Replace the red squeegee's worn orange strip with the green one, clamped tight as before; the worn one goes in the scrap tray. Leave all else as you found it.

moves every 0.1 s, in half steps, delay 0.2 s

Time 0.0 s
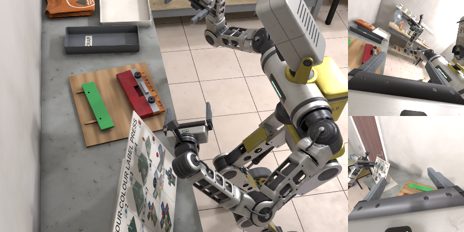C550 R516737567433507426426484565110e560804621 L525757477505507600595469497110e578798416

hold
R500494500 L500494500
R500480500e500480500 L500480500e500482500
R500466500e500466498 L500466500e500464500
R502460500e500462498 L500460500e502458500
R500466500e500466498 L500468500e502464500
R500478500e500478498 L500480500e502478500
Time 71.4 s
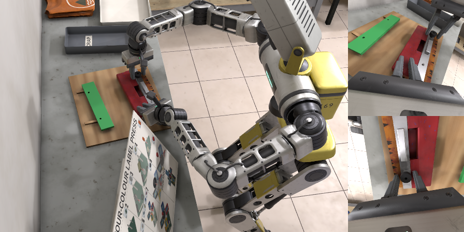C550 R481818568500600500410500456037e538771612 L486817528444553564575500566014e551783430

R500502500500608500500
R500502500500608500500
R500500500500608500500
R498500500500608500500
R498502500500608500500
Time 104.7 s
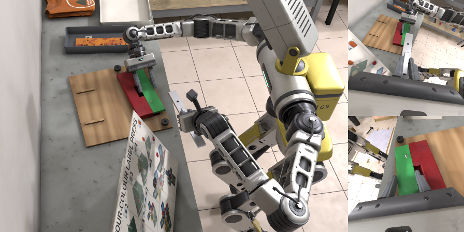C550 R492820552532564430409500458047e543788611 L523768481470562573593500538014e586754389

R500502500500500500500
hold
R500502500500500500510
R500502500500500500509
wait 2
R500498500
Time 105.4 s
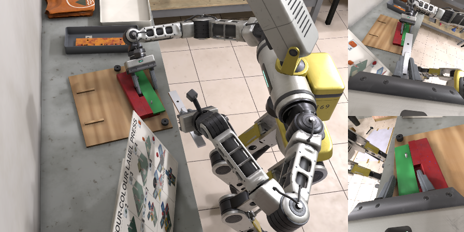C550 R492822552532564430409500458057e543789611 L523768481470562573593500538014e586754389

R500486502506496503500
R499470506515490507500
R496452511526484513500
R486446520533478518496
R464468540536474523500
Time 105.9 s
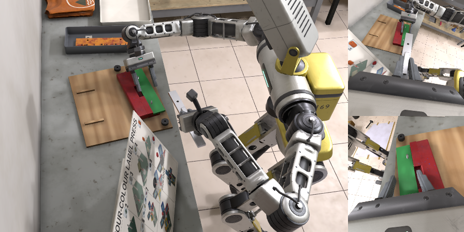C550 R491817553533570437411500454056e542786611 L523768481470562573593500538014e586754389

R444496559538474525494 L500500502
R434510567536476527500 L493508515
R430512570533476529493 L486516530
R425516571533474531500 L474530552
R426516569531474530500 L464540571502498500500
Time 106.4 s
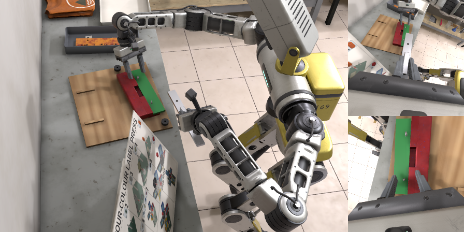C550 R479813566524593471424500435041e534774605 L522769483470562573593500538014e584754389

R436512559525478527500 L460546580
R448508547520484524500 L462546582
R463508532515488519500 L462544582502498502500
R476506518508492512500 L460544582e432508556
R488502508 L460546580502498500500e435510563
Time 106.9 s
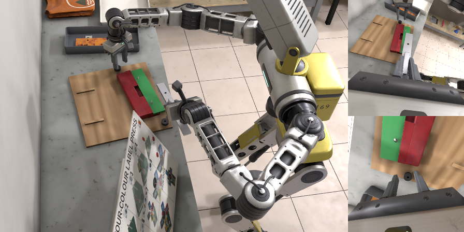C550 R462815582504600497439500421042e530768600 L513781503470561573592500538014e566756399

R497500504502500502500 L460546580502498500500e441514564
L460546580e444516569
L460546582502498500500
L460544582
L460544580502498502500
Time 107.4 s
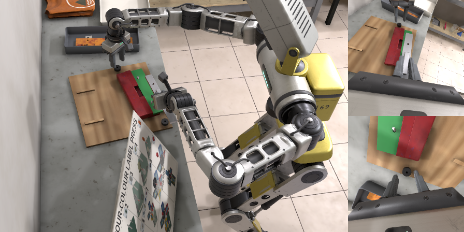C550 R460816584500600500440500420042e530768600 L502794525468560573592500540014e549759417

L460544580502498502500
L461544578
L467538567502498500500
L474530554
L481520537
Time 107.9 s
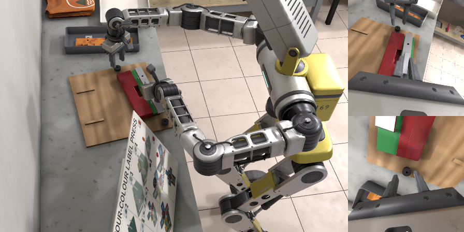C550 R460816584500600500440500420042e530768600 L491807547467560573591500541014e539767439

L488510522
L494504509
hold
hold
hold
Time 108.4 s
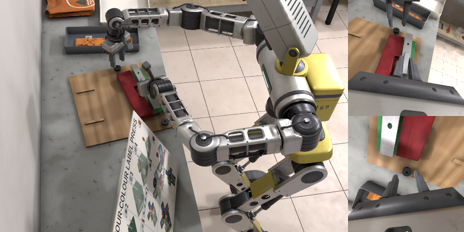C550 R460816584500600500440500420042e530768600 L488811555467559573591500541014e537771450

hold
L498498498
L498496498
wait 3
R498510498500500500497 L500506500502500502500
R498520498 L500512500
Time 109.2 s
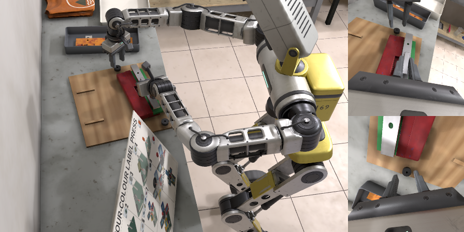C550 R460816584500600500440500420042e530768600 L487811554467559573591500541014e537771449

R498530498 L500514500
R498532500 L500510500
R500528500 L502510500
R500522500 L500512500
R500512500 L500516500e502504502
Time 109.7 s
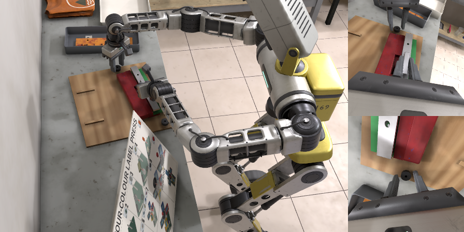C550 R459823583500600500440500420039e530770599 L487814554466558574591500541014e538773450

L500516500e502504502
L500510500e499500504
hold
hold
R500500500500502500479
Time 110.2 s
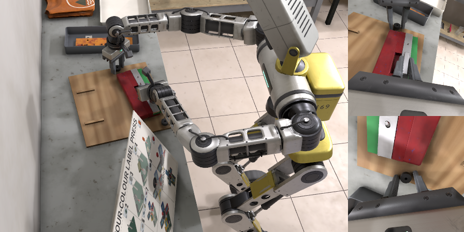C550 R459825583500600500440500420039e530771598 L487817554466558574591500541014e538774450

hold
hold
hold
hold
hold
L500500500
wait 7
L500500500500500500514
hold
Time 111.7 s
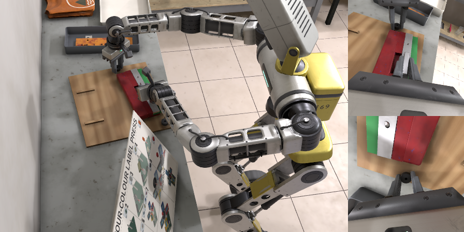C550 R459825583500600500440500420026e530771598 L487817554466558574591500541014e538773450

hold
hold
R500498500500498500500
R500488500500490500500
R500474500500480500500
R500456498500466500500
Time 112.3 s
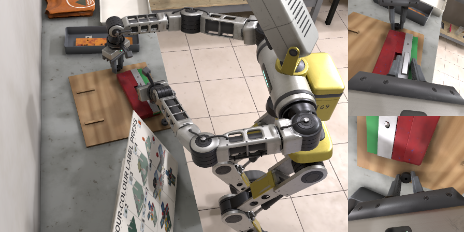C550 R459825583500600500440500420026e530771598 L487817554466558574591500541028e538773450

R505448495500454500500 L500496500
R521462486500450500500 L500484500
R537482476500450498500 L500472492500498500496
R549498468500450498500 L498468467502490500500
R554502463498450500500 L495472438504482501495
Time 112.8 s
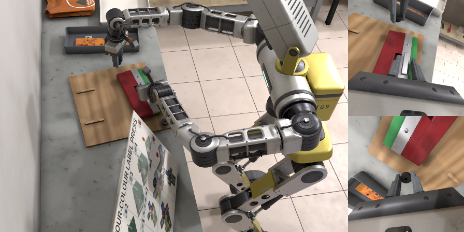C550 R461814582500600500470500405026e531767601 L487816554466558574591500541028e538773450

R554502463498450500500 L495486420504478503500
R551502465500452498500 L494500413504476503496
R544504470500458498500 L494508422504478503500
R535504476500468500500 L495506438504482501500
R523502484498478500500 L497504461502488500500
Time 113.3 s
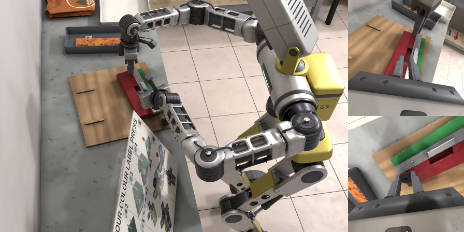C550 R475814572500600500517500401026e536769610 L486810538454556569583500556014e541772435

R512500490498488498500 L498502477500492500500
R505500495500494498500 L500502490
hold
hold
hold
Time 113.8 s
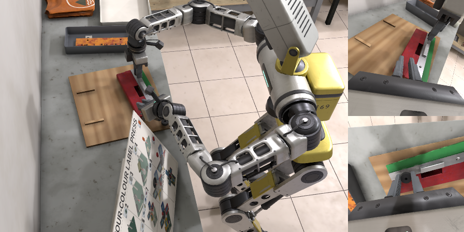C550 R481815568501600500536500407026e537770612 L486811528446555564577500564014e546776427

hold
hold
L500502502
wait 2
L500502500
R500508500500500502500 L502514500e500502500
R502514500 L502526500
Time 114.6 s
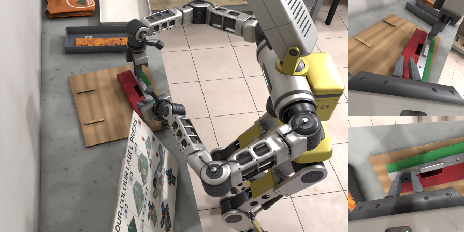C550 R481815568501600500536500407026e537770612 L485812528446555564577500564014e545776427

R502516502 L502528500
R500512500 L502526500
R500508500 L500522500
R500506500500508500500 L498518500
R500506500500544500500 L500520498498500500500
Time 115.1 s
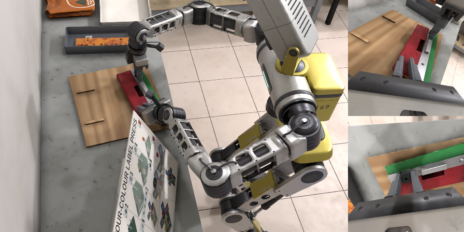C550 R481818569500600500536500407026e538771612 L486817528446555564577500564014e546779428

R500506500500584500500
R500506500500604500500 L501520496
R500506500500608500500
R500506500500608500500
R500506500500608500500
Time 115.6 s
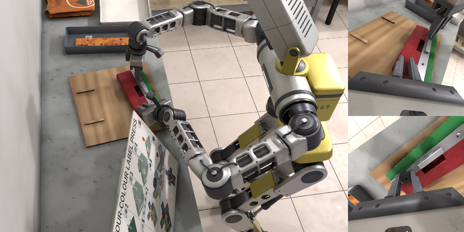C550 R481818568500600500484500401026e538772612 L486817528446552566577501564014e547781428

R500506500500608500500
R500506500500610500500
R500506500500610500500
R500506500500608500500
R500506500500608500500
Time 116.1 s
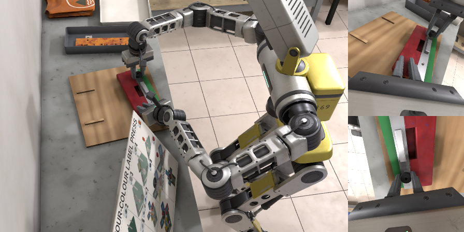C550 R481818568500600500408500461026e538774611 L486817528446552566577500564014e547781428

R500506500500608500500
R500506500500608500500
R500506500500608500500
R500506500500608500500
R500506500500608500500e501516494
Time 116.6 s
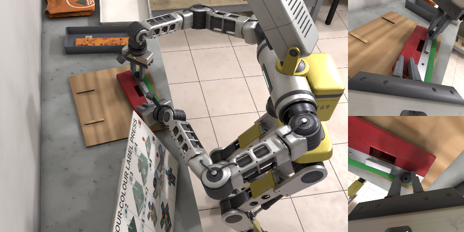C550 R481818568500600500418500557026e538776611 L486817528446552566577500564014e547781428

R500506500500608500500
R500506500500608500500
R500506500500608500500e502500502
R502506500500610500500
R502504500500610500500
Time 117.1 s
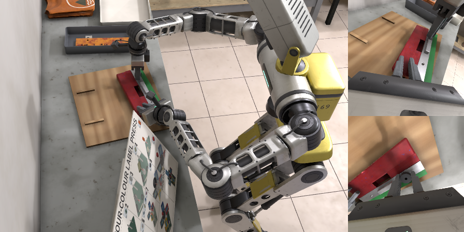C550 R481818568500600500504500600026e538779609 L486817528446552566577500564014e547781428

R500502500500608498500e500498500
R500502500500608498500
R500500500500608500500e502498502
R502498500500606500500
R500496500500606500500
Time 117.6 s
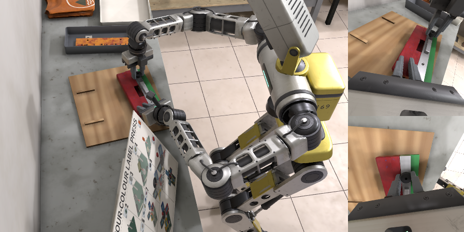C550 R481818569500600500587500549026e538779610 L486817528446552566577500564014e547781428

R500496500500608500500
R500494498498600500500
R500494500498562500500
R498494500500522500500
hold
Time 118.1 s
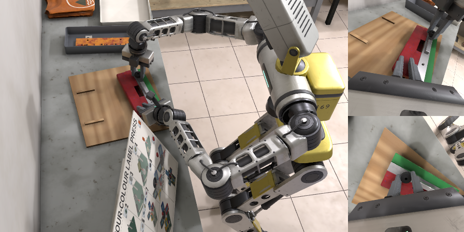C550 R481818569500600500589500455026e538781609 L486817528446552566577500564014e547781428

hold
R500500500
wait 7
R500500500500500500510
hold
hold
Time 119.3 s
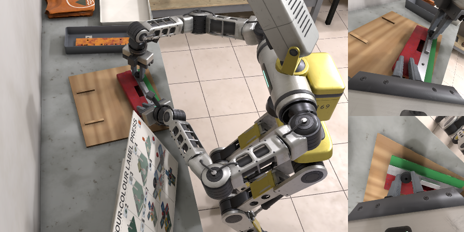C550 R481818569500600500584500446026e538781609 L486817528446552566577500564014e547781428

R498500500500472500500
R498498500500428500500
R498498500500402500500
R498500500500394498500
R498500500500392498500
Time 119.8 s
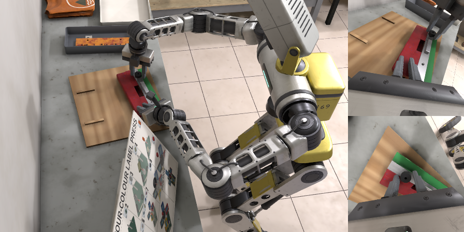C550 R481817569500600500598500479036e538780609 L486817528446552566577500564014e547781428

R500502500500392500500
R500502502500392500500
R498502502500392500500
R498502500500392500500
R498502500500392500500
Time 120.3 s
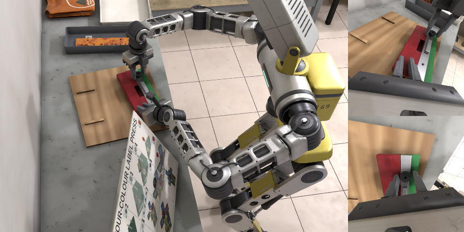C550 R481817569500600500570500572036e538777610 L486817528446552566577500564014e547781428

R498502500500392500500
R498502500500394500500
R500502500500394500500
R500502500500392498500
R498502502500392498500
